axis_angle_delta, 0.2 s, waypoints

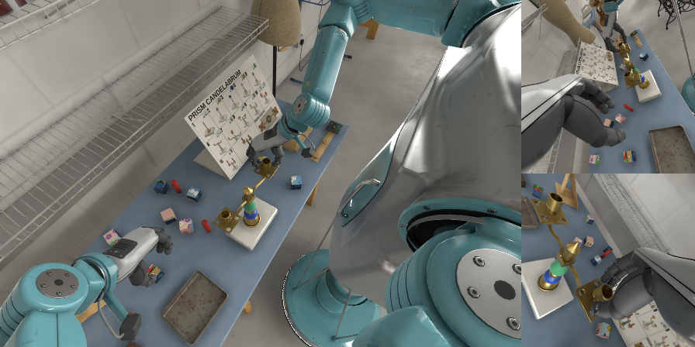R 386 -44 250, 0 -1 -100, 90 43 0, 36, tips 15 21 125, 24 72 125, 7 72 126. L 401 339 363, 0 0 -100, -33 94 0, 40, tips 15 -19 124, 24 -74 126, 6 -74 125. Base. Camera 145 347 875, 31 -46 -83, -85 -52 -3

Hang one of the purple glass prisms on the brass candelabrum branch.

right position: 0.1 -0.1 0.0; rotation: 0.02 0.01 1.00 24.8; gripper: 3.6; thumb: 0.0 0.0 0.0; index: 0.0 0.0 0.0; middle: 0.0 0.1 -0.1
left position: 0.0 0.1 0.0; gripper: 4.0; thumb: 0.0 0.0 0.0; index: 0.0 0.0 0.0; middle: -0.1 0.1 0.0
base: 0.0 0.0 0.0
